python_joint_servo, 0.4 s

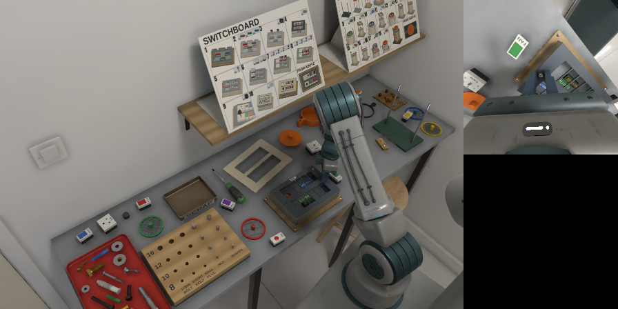R joints 14 44 -33 116 44 33 64, 404 -290 72, 0 0 -100, -61 79 0, 17. Torso joints 551. Base. Camera 13 599 1182, 47 -48 -74, -72 -70 0
arm.servo_j([0.241, 0.764, -0.577, 2.026, 0.771, 0.581, 1.122])
arm.gripper.move(0.017)
torso.move(0.551)
base.move(0.000, 0.000, 0.000)

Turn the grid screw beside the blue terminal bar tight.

arm.servo_j([0.405, 0.705, -0.366, 2.029, 0.522, 0.497, 0.430])
